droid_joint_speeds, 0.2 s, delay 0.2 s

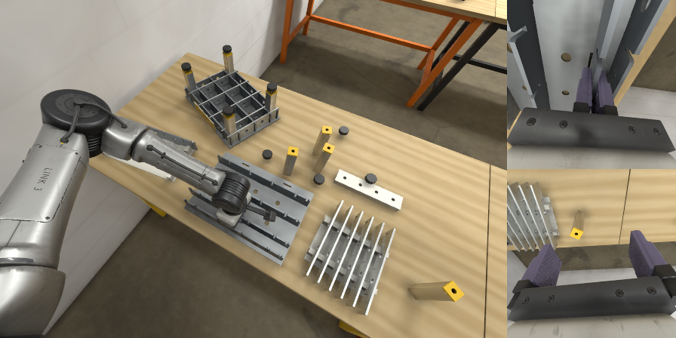R joints -32 127 15 101 119 -64 20, 480 -450 310, 0 0 -100, 0 -100 0, 94. L joints 84 38 -119 119 68 -65 -9, 391 153 61, 0 0 -100, -99 11 0, 5. Torso joints 373. Base. Head 23 60. Camera 221 26 705, 46 19 -87, 39 -92 0

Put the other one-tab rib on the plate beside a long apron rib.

[0.00, 0.00, 0.00, 0.00, 0.00, 0.00, 0.00, 0.00, -0.03, -0.01, -0.01, -0.03, -0.02, 0.01, 0.00, 1.00, 0.000, 0.000, 0.000, 0.00, 0.00, 0.00]
